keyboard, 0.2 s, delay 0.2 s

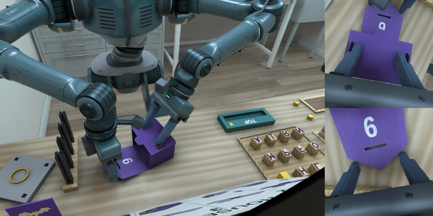R -131 486 348, -3 100 -2, 52 0 -85, 70. L -13 429 419, -49 82 -31, -54 0 84, 61. Base. Camera 515, 2 64 77, 100 -2 0

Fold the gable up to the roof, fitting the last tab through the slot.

R> d11 r17 w6 i3 l4
